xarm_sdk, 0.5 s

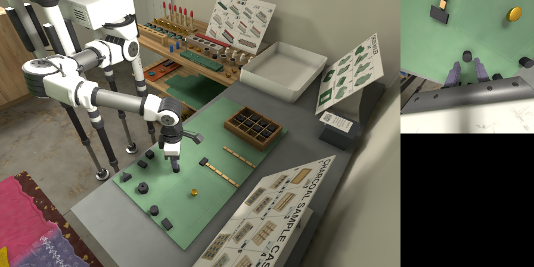R 653 -200 872, 0 0 -100, 57 -82 0, 33. Base. Camera 995 -563 1526, -38 58 -72, 82 56 2
arm.set_servo_cartesian([652.8, -200.4, 872.3, 179.8, -0.2, 34.6])
arm.set_gripper_position(255)
base.move(0.0, 0.0, 0.0)

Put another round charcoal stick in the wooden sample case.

arm.set_servo_cartesian([652.6, -200.5, 841.1, 179.8, -0.2, 34.6])
base.move(-0.1, 0.0, 0.0)
